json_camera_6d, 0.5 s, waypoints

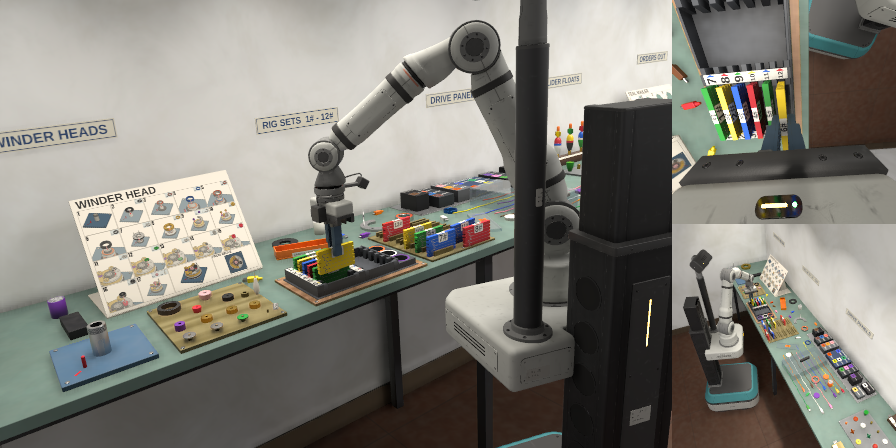R -2 60 1247, 9 96 28, 56 19 -81, 9. Base. Camera 509, -8 -95 -28
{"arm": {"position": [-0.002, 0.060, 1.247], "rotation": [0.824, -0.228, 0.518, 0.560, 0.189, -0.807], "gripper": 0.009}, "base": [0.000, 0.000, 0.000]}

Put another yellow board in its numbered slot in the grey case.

{"arm": {"position": [-0.001, 0.068, 1.250], "rotation": [0.825, -0.224, 0.519, 0.560, 0.190, -0.807], "gripper": 0.000}, "base": [0.000, 0.000, 0.000]}
